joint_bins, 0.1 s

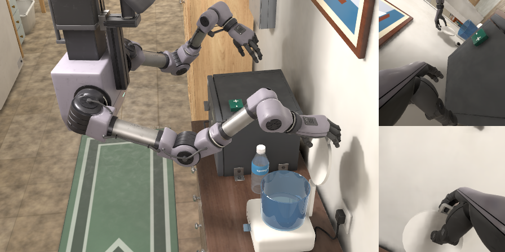R joints 66 2 68 20 -76 -3, 779 -215 390, 33 26 -91, 91 16 38, 55, tips 15 12 124, 24 82 125, 5 82 126, -14 82 121, -35 82 109. L joints 40 45 120 66 -94 -23, 546 361 382, 41 11 -91, -62 77 -19, 90, tips 15 6 124, 25 -99 126, 5 -99 125, -11 -40 66, -27 -38 59. Torso joints 564. Base. Camera 583 -1407 1263, -14 81 -57, 99 14 -5

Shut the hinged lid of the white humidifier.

120 129 143 129 121 130 146 128 128 128 128 128 128 128 128 128 128 128 128 128 128 128 128 129 128 128 128 128 239 128 128 128 128 128 128 128 128 128 128 128 128 128 128 128 128 128 128 128
